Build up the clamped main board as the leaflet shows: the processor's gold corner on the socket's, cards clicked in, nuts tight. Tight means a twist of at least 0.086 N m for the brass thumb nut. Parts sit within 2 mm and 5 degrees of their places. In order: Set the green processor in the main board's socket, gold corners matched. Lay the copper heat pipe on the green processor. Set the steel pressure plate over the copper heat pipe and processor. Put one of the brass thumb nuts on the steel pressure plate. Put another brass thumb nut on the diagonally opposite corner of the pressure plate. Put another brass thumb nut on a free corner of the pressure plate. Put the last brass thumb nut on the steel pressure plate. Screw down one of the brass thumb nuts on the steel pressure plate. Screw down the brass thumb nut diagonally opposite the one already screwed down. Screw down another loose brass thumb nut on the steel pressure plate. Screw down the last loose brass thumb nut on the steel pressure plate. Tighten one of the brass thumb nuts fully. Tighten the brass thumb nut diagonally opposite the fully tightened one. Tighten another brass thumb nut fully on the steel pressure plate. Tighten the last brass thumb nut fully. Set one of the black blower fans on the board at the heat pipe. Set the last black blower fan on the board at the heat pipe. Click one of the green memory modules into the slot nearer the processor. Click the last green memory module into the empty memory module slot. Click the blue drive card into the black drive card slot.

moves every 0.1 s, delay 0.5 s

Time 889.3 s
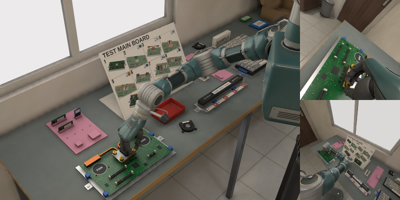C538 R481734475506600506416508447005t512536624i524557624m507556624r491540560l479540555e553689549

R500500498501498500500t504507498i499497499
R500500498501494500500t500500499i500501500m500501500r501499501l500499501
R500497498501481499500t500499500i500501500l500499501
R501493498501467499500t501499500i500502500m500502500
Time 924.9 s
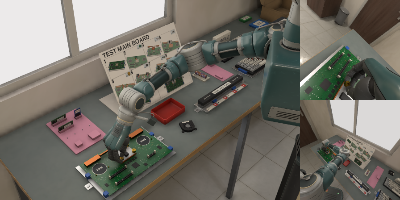C538 R470734467505600508431509428001t509540622i524560625m505553623r490540559l479540553e540675542

Rm500495498r500502499
Re496495498
R502500493i498491497m500494497e490483500
Re486472501
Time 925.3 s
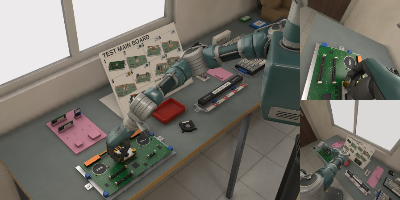C538 R470734467507600504403507477000t509543621i523559625m505553623r490541557l478541552e541679539

R503499493e484466500
R503500492500499499500e485465498
R504500492e485465495
Re486465492
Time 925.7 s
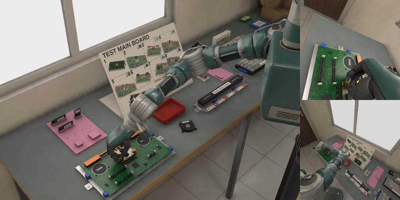C538 R470734467507600504403507478000t508543621i524558625m506553624r490543556l478542551e541679539

R504500492t510513496e487466489
Re489466488
R504500492500497499500t509509498i499494498m500497499r500499501l500499501e492476489
R504500492500493499500t509499500i500499499m500503500r500498504e496488494
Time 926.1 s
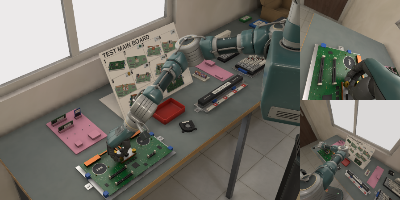C538 R469734467506600504403507478000t507543621i523558625m506553623r490543556l478542551e535666540

R504498492500480499500t509489503i500503501m501509502r500499506l501497505e500492502
R504496492499466499500t509487503i500504500m501510502r500498508l501498507e499488502
R502496493499462500500t509490502i500503500m501509502e498487499
R500497496500466501500i500502500m500504500
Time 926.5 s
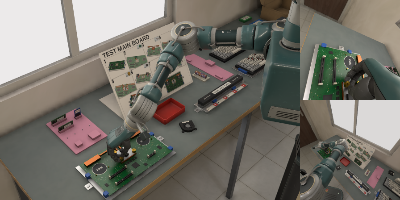C538 R469734467506600504403507478000t507543621i523558625m506553623r490543556l478542551e530652537

R499498499500469501500t500499500m500501500r500500502
R500499501500469500500m500499500r500500501l500500501e502519502
R500500501500468500500i500499500m500498500
R501499500500466500500t499501500
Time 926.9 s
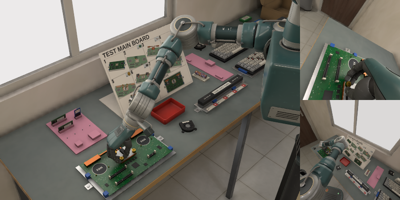C538 R470734466507600506412509454012t513534624i523561625m506562625r490541562l479539556e530646538

R502500500500463500500
R501500500500457501500e497522477
R501500499500453501500
R501501499500450500500
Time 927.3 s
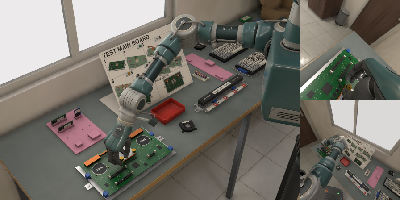C538 R470733465504599509442510419019t516530624i523563625m507564625r490540566l479539559e530648538

R502502499500455500500
R503501499500468500500
R502500500501480501500
R501501501501485501500
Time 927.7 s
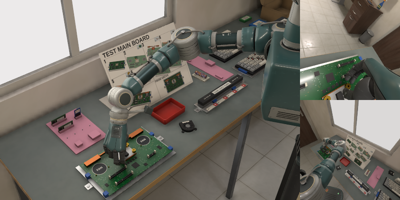C538 R470733466500599511491511401017t515531624i523563625m506563625r490540566l478539560e531658534

R501501501501486500500t500502500
R501501500501487500500
R501500499501487501500
R503499500500487501500
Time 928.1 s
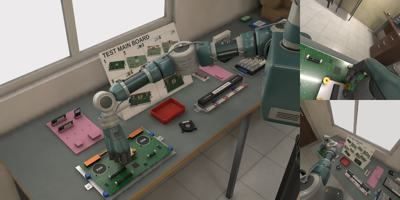C538 R470733466495599509549510414018t515529625i523562625m506563625r490540566l478539560e528662516

R504499500500491501500
R504499501
R504499501501499500500e502501494
Re502501491
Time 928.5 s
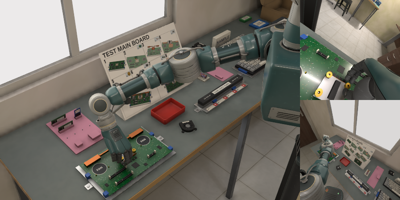C538 R470733466493599508566511426017t515531625i523562625m506563625r490540566l478539560e528662505

R504500499
hold
Rt500501499
hold
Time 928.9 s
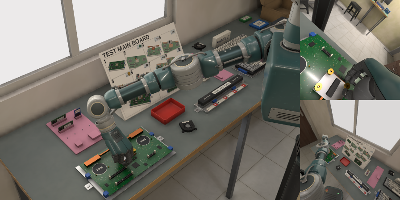C538 R470733466491599507575512435018t515530625i523562625m506563625r490540566l478539560e528662497

hold
R501499500500503500500i500496500m500495500
R500499501500507500500t500499500i500495500e498503505
R500499501500511500500t500499500i500495500m500495500
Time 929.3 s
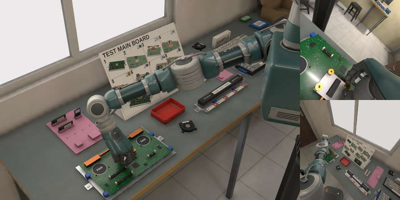C538 R470733466491599508575512435018t515530624i523562625m506563625r490540566l478539560e529662495

R501499501500515500500t500502500i500499500m500499500e499509544
R502499502500518500500t501510498i499497498m500497498r500500498l501500499
R502499501500528500500t501517495i499493497m499494496r500500497l501500497
R500499500500540501500t502518494i499491497m499492496r500500497
R500498500499548501500r500500497l501500497e513510558
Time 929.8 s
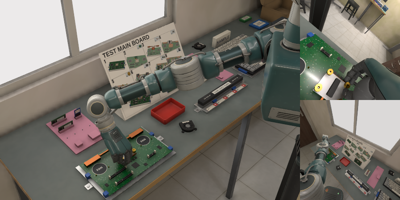C538 R470733466492599508571511430014t515530624i523559625m506559625r490540566l478539560e529662495

R500498499499551500500i498491497r500500497l501500497
R501498499499549500500t504515495i497489496m500493498r500500497
R500499498499546500500t505515495r500500497l500500498
R500499499500543500500m500492497r500501497l500500498
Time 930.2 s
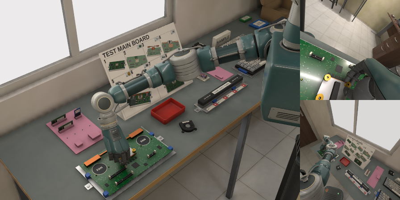C538 R470734466495599511543512411007t515535623i524558625m506556624r490540564l479539558e529666514

R500499499500543500500e510509513
R500499500500543501500t509515495m500494497r500501498l500501498e515528504
R500499500500537501500e515533497
R500499500500521500500t512515495i497488495m500498499r499501499
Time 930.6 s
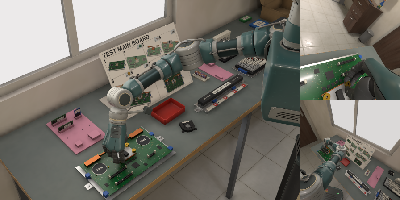C538 R470734466501599511475511404005t512537623i524557625m506556624r490540560l479539554e535669535

Rt512515494i496485494m500499500r499501499l500501499
Rt512515495i497485495m500497499
R502500498501500500500t507515495i498488496r500501499l500501499
hold
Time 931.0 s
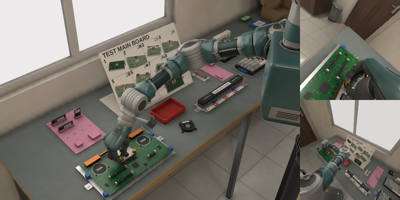C538 R469734467505600507425508434001t510538622i524558625m506551623r490541558l479540552e539673542

Rt506513495i497490496m499499499r500502499l500501500
Rt506512496i497491497m499500500r500501500
Rt506505499i498496498m500504501r500498502l500500503
Rt505495501i499503499m501511502r500498506l501498507
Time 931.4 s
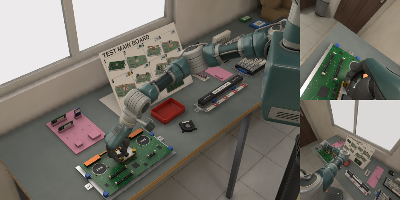C538 R469734467505600506418508443000t511539623i524558626m506549622r490542556l478541551e541678541

Rt505492502i500505500m501512503r500497507l501498505
Rt506492502i499505500r500499507l500499503
Rt504494501m500504501l500500502
Rt504494501
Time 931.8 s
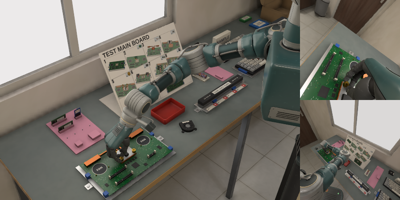C538 R469734467505600507418508443000t510539623i525558626m505550623r490543556l478542551e541678541

Rt504494501
R502498499t503494501r500500501l500500501
R502495499t503494501
R502488500t502494501
